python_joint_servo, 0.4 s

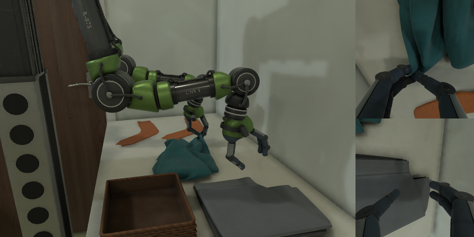R joints 17 5 94 -3 -111 -18, 523 -340 129, 47 0 -88, 88 0 47, 59, tips 0 -39 145, 12 38 146, -12 38 146. L joints -20 17 66 -9 -108 -7, 533 87 55, 26 -2 -96, -85 46 -24, 0, tips 0 2 140, 12 -7 145, -12 -2 143. Torso joints 751. Base. Camera 104 -965 469, 28 92 -28, 95 -30 -3
right.servo_j([0.291, 0.091, 1.638, -0.061, -1.930, -0.309])
right.gripper.move(0.059)
right.move_thumb(0.000, -0.039, 0.145)
right.move_index(0.012, 0.038, 0.146)
right.move_middle(-0.012, 0.038, 0.146)
left.servo_j([-0.345, 0.295, 1.160, -0.160, -1.891, -0.116])
left.gripper.move(0.000)
left.move_thumb(0.000, 0.002, 0.140)
left.move_index(0.012, -0.007, 0.145)
left.move_middle(-0.012, -0.002, 0.143)
torso.move(0.751)
base.move(0.000, 0.000, 0.000)

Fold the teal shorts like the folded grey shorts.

right.gripper.move(0.060)
right.move_thumb(0.000, -0.039, 0.146)
right.move_index(0.012, 0.038, 0.147)
right.move_middle(-0.012, 0.038, 0.147)
left.servo_j([-0.298, 0.253, 1.221, -0.127, -1.877, -0.044])
left.move_thumb(0.000, -0.011, 0.133)
left.move_index(0.012, 0.008, 0.138)
left.move_middle(-0.012, 0.008, 0.137)
